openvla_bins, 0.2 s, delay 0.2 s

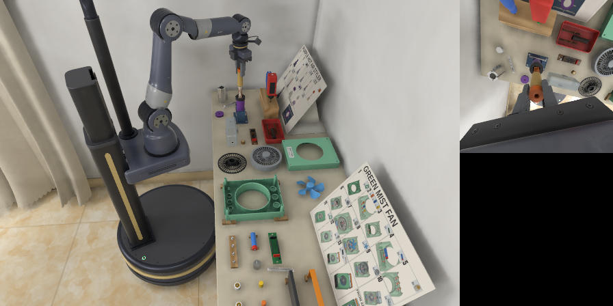R 48 -376 1487, 2 73 68, 57 55 -61, 24. Base. Camera 1764, -3 -73 -68

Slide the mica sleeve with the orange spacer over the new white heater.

129 135 134 128 128 128 44 128 128 128
